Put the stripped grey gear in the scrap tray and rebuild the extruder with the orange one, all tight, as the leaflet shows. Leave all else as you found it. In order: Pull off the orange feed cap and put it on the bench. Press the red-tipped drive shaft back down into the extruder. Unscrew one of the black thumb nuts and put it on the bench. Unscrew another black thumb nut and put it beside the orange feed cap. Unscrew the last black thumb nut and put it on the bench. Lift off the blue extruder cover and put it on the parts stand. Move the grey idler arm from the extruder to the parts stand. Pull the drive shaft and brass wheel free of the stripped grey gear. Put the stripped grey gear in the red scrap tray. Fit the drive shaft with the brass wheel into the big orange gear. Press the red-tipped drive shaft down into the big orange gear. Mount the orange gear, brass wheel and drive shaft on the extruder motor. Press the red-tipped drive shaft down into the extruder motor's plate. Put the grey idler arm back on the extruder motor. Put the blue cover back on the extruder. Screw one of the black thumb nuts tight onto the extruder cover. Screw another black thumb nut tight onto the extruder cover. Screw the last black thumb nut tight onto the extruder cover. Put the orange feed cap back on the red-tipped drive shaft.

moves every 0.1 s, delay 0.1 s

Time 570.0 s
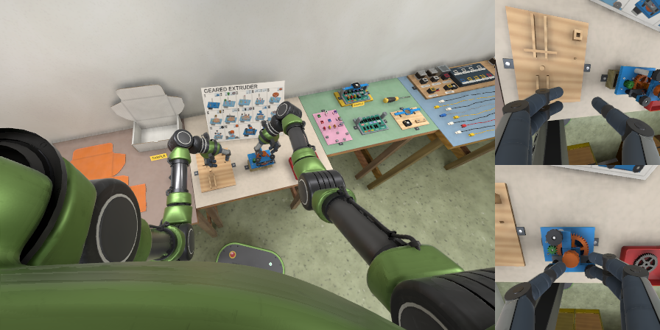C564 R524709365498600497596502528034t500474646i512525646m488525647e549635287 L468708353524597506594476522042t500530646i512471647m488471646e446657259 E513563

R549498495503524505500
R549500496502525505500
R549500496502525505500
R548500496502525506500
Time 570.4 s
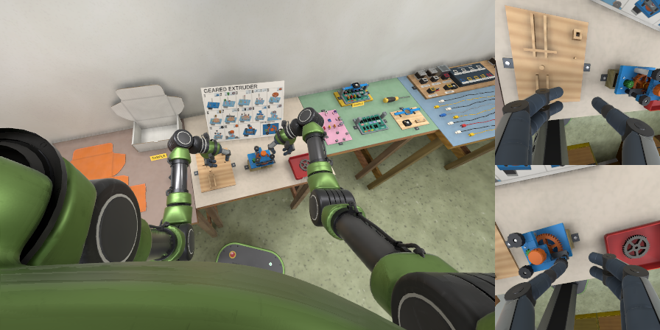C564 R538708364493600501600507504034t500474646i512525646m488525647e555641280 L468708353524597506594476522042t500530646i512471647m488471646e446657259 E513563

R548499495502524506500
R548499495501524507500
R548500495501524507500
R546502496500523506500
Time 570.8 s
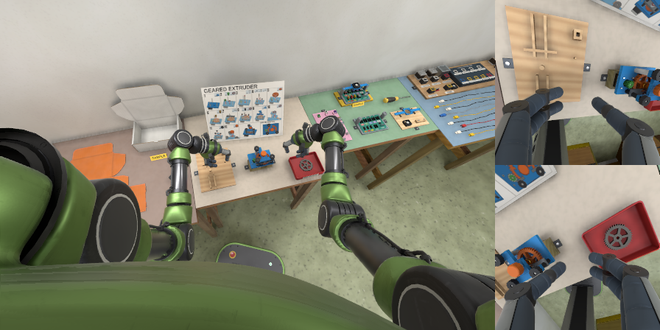C564 R554708363486599506596515476034t500474646i512525646m488525647e562645272 L468708353524597506594476522042t500530646i512471647m488471646e446657259 E513563

R541504497500520506500
R528504498500514504500
hold
hold
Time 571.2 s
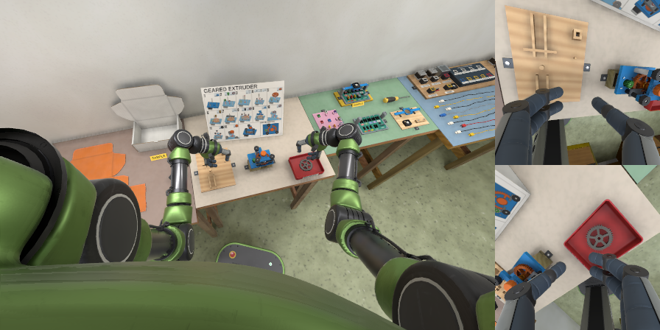C564 R566709363481598509588521457034t500474646i512525646m488525647e566647268 L468708353524597506595476522042t500530646i512471647m488471646e446657259 E513563

hold
hold
hold
hold
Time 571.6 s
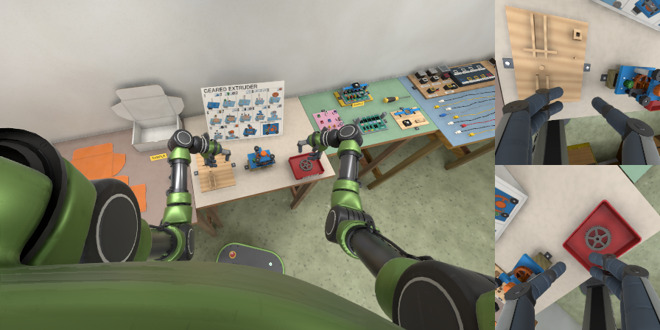C564 R566710362482598509587521456034t500474646i512525646m488525647e567647267 L468708353524597506594476522042t500530646i512471647m488471646e446657259 E513563

hold
R499499499
hold
hold
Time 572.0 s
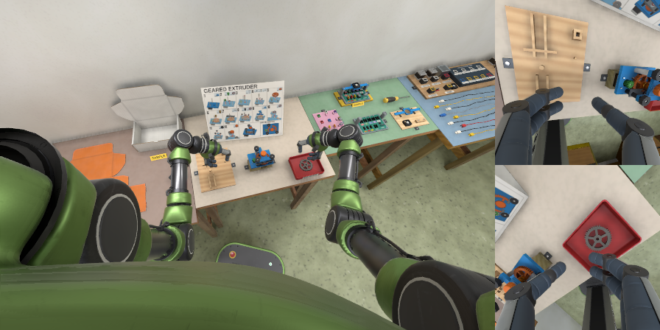C564 R566710363482598509587521456034t500474646i512525646m488525647e567647267 L468708353524597506595476522042t500530646i512471647m488471646e446657259 E513563

hold
hold
hold
hold
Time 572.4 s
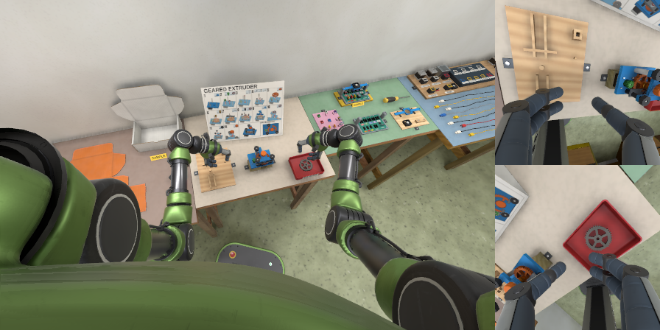C564 R566709363482598509587521456034t500474646i512525646m488525647e567647267 L468708353524597506595476522042t500530646i512471647m488471646e446657259 E513563

done
